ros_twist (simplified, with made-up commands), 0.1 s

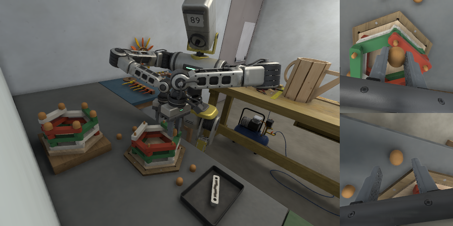R 285 -56 63, 0 0 -100, -26 97 0, 50. L 475 119 176, 0 0 -100, 97 -26 0, 26. Base. Camera 956 367 553, -76 -43 -48, -53 84 9

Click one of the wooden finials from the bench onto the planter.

right_twist: {linear: {x: -0.003, y: 0.000, z: -0.028}, angular: {x: 0.00, y: 0.00, z: 0.00}}
right_gripper: {position: 0.050}
left_twist: {linear: {x: -0.001, y: 0.004, z: -0.034}, angular: {x: 0.00, y: 0.00, z: 0.00}}
left_gripper: {position: 0.016}
cmd_vel: {linear: {x: 0.000, y: 0.000}, angular: {z: 0.00}}
